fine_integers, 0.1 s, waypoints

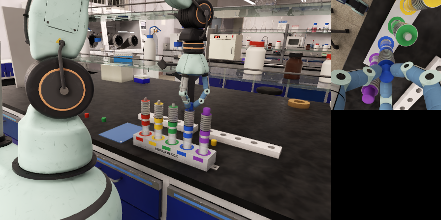R 308 -135 1014, 1 0 -100, 100 -2 1, 15, tips 0 -15 146, 14 7 146, -13 8 145. Base. Camera -284 -437 1205, 79 53 -31, 56 -83 2
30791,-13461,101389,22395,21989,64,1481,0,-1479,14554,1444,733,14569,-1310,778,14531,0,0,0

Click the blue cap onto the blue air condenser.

30796,-13467,100118,22518,21982,17,8,0,-461,14048,220,-159,13854,-418,256,14049,8,-1,3
